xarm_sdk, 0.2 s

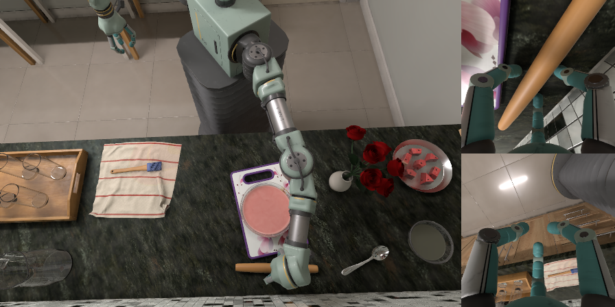R 370 -226 1110, 0 0 -100, -17 99 0, 34, tips 0 -25 147, 21 12 146, -22 13 147. L 346 793 928, 4 6 -100, -43 90 3, 56, tips 0 36 146, 32 -18 147, -31 -18 146. Base. Camera 422 667 1899, -17 -32 -93, -83 56 -4
right.set_servo_cartesian([369.5, -226.2, 1109.6, -179.9, 0.2, -170.1])
right.set_gripper_position(200)
right.move_thumb(0.0, -24.5, 146.6)
right.move_index(21.4, 12.3, 146.5)
right.move_middle(-21.6, 12.7, 146.8)
left.set_servo_cartesian([346.1, 793.3, 927.8, 178.0, 3.5, -154.6])
left.set_gripper_position(337)
left.move_thumb(0.0, 35.8, 146.5)
left.move_index(31.8, -18.1, 146.6)
left.move_middle(-31.3, -18.2, 146.2)
base.move(0.0, 0.0, 0.0)

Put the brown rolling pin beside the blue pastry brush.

right.set_gripper_position(199)
right.move_thumb(0.0, -25.0, 146.6)
right.move_index(21.4, 12.1, 146.5)
right.move_middle(-21.4, 12.2, 146.8)
left.set_servo_cartesian([348.2, 791.8, 927.7, 178.0, 3.5, -154.6])
left.set_gripper_position(316)
left.move_thumb(0.0, 33.3, 146.0)
left.move_index(28.3, -16.1, 146.1)
left.move_middle(-28.8, -16.6, 145.8)
base.move(-0.1, 0.0, 0.0)
